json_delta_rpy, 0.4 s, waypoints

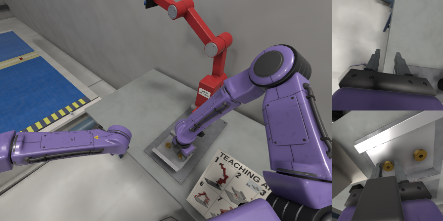R 404 -193 69, 0 0 -100, 95 32 0, 37. L 503 75 166, 49 13 -86, 50 -85 16, 42. Base. Head -18 48. Camera 125 -25 747, 64 -21 -74, -31 -95 0

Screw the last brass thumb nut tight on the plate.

{"right": {"position": {"x": 0.0, "y": 0.1, "z": 0.0}, "rotation": {"roll": 0.0, "pitch": -0.1, "yaw": -1.4}, "grip": 0.00}, "left": {"position": {"x": -0.1, "y": -0.1, "z": 0.0}}, "base": {"forward": -0.2, "left": 0.0, "turn_left": 0.0}, "head": {"pan": 0.2, "tilt": 0.0}}
